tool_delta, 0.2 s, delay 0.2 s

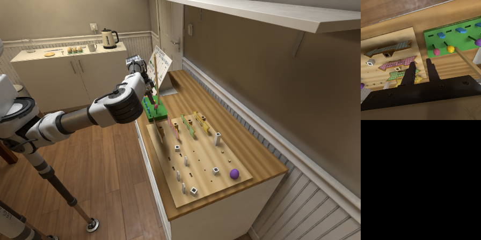R -157 504 812, 24 96 10, -37 -1 93, 28. Base. Camera 1498, 0 62 78, 100 -1 0

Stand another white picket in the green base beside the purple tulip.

R505395517500500500502 B500500500
